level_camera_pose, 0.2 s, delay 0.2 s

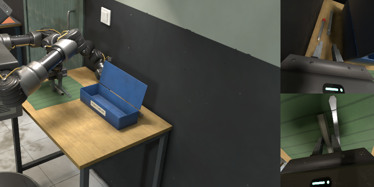R -381 918 1667, 0 100 0, 78 0 63, 28. L -70 892 1698, 53 55 -65, -76 -3 -65, 30. Base. Camera 934, 5 48 88, 99 -10 0
R405729667500600500578500563028 L482723674553555435424497435030 B500500500

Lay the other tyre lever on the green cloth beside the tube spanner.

R405727666500600500578500563028 L484724673553554435424496435023
